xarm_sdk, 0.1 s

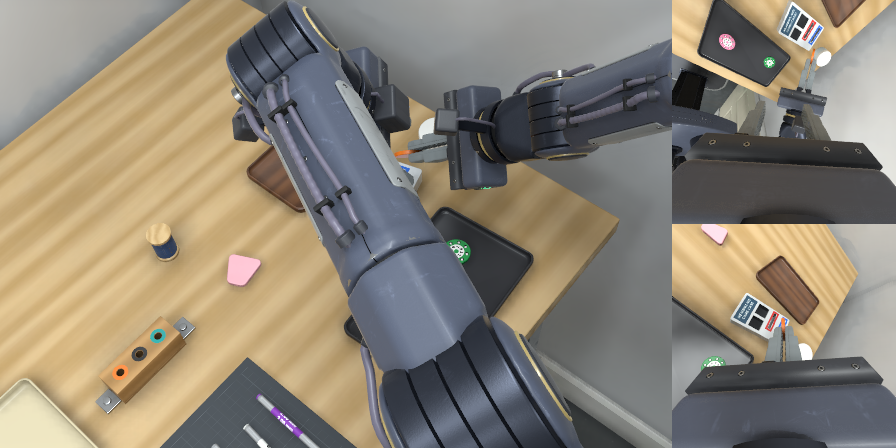R 592 -223 106, 74 6 -67, 52 -68 51, 4. L 547 -118 255, -15 -44 -88, 56 -78 29, 53. Camera 240 301 922, 39 -39 -84, -80 -59 -9
right.set_servo_cartesian([592.5, -223.2, 105.8, 142.8, -32.2, 59.5])
right.set_gripper_position(29)
left.set_servo_cartesian([547.4, -118.0, 254.8, 161.6, 21.2, 28.7])
left.set_gripper_position(406)

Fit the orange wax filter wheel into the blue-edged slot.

right.set_servo_cartesian([601.8, -226.4, 102.5, 151.0, -34.2, 48.5])
right.set_gripper_position(0)
left.set_servo_cartesian([547.5, -117.9, 254.7, 161.6, 21.1, 28.7])
